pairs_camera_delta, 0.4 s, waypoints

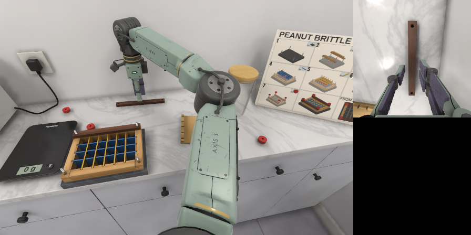R -156 -98 694, 0 74 67, -14 -67 73, 33. Base. Head 9 43. Camera 449, 0 -73 -68

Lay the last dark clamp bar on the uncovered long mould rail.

position x=+0 y=+22 z=+19 rotation rx=+0.2 ry=+0.0 rz=+0.0 | base forward=+0 left=+0 turn_left=+0.0
